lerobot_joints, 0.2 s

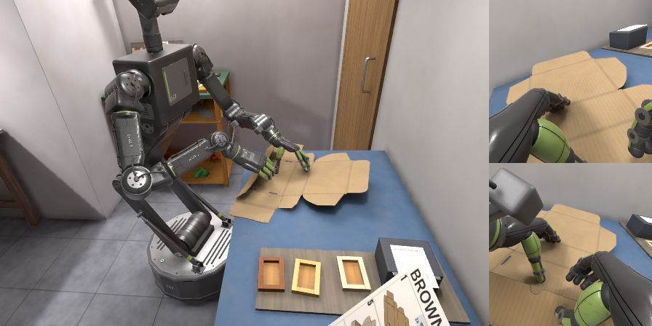R joints 32 39 -57 118 16 -60 77, 458 -65 51, 12 43 -90, 99 -3 12, 44, tips 16 18 124, 21 76 125, 4 78 124, -12 76 122, -28 78 109. L joints 24 13 -40 95 3 -55 59, 548 7 27, 25 -42 -87, -97 -10 -22, 96, tips 16 14 122, 21 -106 124, 4 -106 125, -12 -107 122, -28 -104 102. Torso joints 426. Base. Camera 801 -939 694, -36 76 -54, 92 39 -6
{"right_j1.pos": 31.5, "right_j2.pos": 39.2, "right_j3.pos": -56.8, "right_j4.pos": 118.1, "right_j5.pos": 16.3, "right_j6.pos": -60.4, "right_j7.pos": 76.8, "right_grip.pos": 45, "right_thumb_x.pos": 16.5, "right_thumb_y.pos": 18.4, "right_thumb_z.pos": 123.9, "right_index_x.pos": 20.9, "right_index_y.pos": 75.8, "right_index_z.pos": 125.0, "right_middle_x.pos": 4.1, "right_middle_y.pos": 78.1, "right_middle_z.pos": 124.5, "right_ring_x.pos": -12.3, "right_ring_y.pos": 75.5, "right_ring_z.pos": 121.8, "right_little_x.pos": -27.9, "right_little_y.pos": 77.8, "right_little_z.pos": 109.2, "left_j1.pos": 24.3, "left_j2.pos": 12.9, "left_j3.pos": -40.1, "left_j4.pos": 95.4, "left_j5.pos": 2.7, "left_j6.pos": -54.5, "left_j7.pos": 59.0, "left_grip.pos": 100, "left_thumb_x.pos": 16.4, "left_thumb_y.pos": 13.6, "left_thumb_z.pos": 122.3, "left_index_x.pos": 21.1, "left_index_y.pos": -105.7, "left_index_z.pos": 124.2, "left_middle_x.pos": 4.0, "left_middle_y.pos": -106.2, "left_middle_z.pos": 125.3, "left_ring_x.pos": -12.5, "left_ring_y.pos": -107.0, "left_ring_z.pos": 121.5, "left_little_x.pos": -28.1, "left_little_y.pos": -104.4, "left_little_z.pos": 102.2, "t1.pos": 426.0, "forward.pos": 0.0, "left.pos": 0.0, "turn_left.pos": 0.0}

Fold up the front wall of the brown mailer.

{"right_j1.pos": 33.5, "right_j2.pos": 41.4, "right_j3.pos": -58.8, "right_j4.pos": 122.4, "right_j5.pos": 21.2, "right_j6.pos": -64.0, "right_j7.pos": 75.9, "right_grip.pos": 40, "right_thumb_x.pos": 15.5, "right_thumb_y.pos": 23.4, "right_thumb_z.pos": 122.9, "right_index_x.pos": 20.9, "right_index_y.pos": 76.8, "right_index_z.pos": 125.0, "right_middle_x.pos": 4.1, "right_middle_y.pos": 79.1, "right_middle_z.pos": 124.5, "right_ring_x.pos": -12.4, "right_ring_y.pos": 75.2, "right_ring_z.pos": 121.7, "right_little_x.pos": -27.9, "right_little_y.pos": 77.6, "right_little_z.pos": 109.2, "left_j1.pos": 22.9, "left_j2.pos": 13.2, "left_j3.pos": -40.3, "left_j4.pos": 94.9, "left_j5.pos": -0.5, "left_j6.pos": -52.2, "left_j7.pos": 59.5, "left_grip.pos": 94, "left_thumb_x.pos": 7.4, "left_thumb_y.pos": 9.6, "left_thumb_z.pos": 122.3, "left_index_x.pos": 21.1, "left_index_y.pos": -105.6, "left_index_z.pos": 124.2, "left_middle_x.pos": 4.0, "left_middle_y.pos": -106.2, "left_middle_z.pos": 125.3, "left_ring_x.pos": -12.5, "left_ring_y.pos": -106.9, "left_ring_z.pos": 121.5, "left_little_x.pos": -28.1, "left_little_y.pos": -104.4, "left_little_z.pos": 102.2, "t1.pos": 425.0, "forward.pos": 0.4, "left.pos": 0.2, "turn_left.pos": 0.0}
